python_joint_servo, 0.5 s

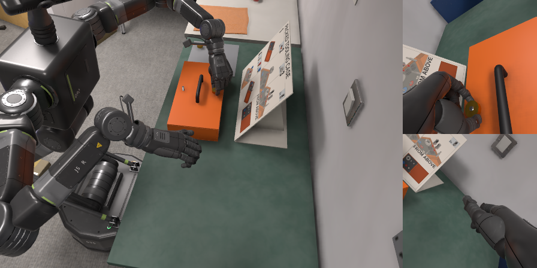R joints 86 68 -60 127 67 -73 43, 477 -235 192, 17 5 -99, 95 26 17, 0, tips 64 96 79, 23 77 104, 5 80 110, -13 75 105, -31 66 89. L joints 105 53 -102 97 110 -50 -26, 527 180 88, 0 0 -100, -46 89 0, 10, tips 18 -30 123, 17 -66 125, 6 -44 67, -10 -40 60, -21 -40 54. Torso joints 211. Base. Camera 620 -692 862, -11 63 -77, 99 17 0
right.servo_j([1.504, 1.184, -1.047, 2.208, 1.169, -1.281, 0.753])
right.gripper.move(0.000)
right.move_thumb(0.064, 0.096, 0.079)
right.move_index(0.023, 0.077, 0.104)
right.move_middle(0.005, 0.080, 0.110)
right.move_ring(-0.013, 0.075, 0.105)
right.move_little(-0.031, 0.066, 0.089)
left.servo_j([1.835, 0.922, -1.772, 1.685, 1.914, -0.871, -0.453])
left.gripper.move(0.010)
left.move_thumb(0.018, -0.030, 0.123)
left.move_index(0.017, -0.066, 0.125)
left.move_middle(0.006, -0.044, 0.067)
left.move_ring(-0.010, -0.040, 0.060)
left.move_little(-0.021, -0.040, 0.054)
torso.move(0.211)
base.move(0.000, 0.000, 0.000)

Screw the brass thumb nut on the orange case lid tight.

right.servo_j([1.504, 1.184, -1.046, 2.210, 1.170, -1.283, 0.753])
right.move_thumb(0.063, 0.096, 0.080)
right.move_ring(-0.013, 0.075, 0.104)
left.servo_j([1.788, 0.874, -1.716, 1.559, 2.084, -1.008, -0.808])
left.gripper.move(0.000)
left.move_thumb(0.019, -0.059, 0.111)
left.move_index(0.020, -0.035, 0.111)
left.move_middle(0.006, -0.045, 0.063)
left.move_ring(-0.010, -0.042, 0.056)
left.move_little(-0.022, -0.042, 0.051)
